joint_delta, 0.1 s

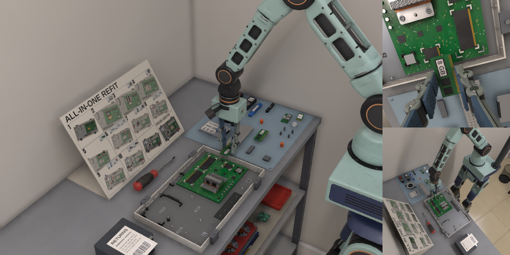R joints 3 40 3 111 -5 29 -86, 485 -2 77, 0 -1 -100, 100 0 0, 29. Torso joints 442. Base. Camera -136 1072 1077, 47 -65 -60, -83 -56 -3

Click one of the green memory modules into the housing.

R438518502459505522558484
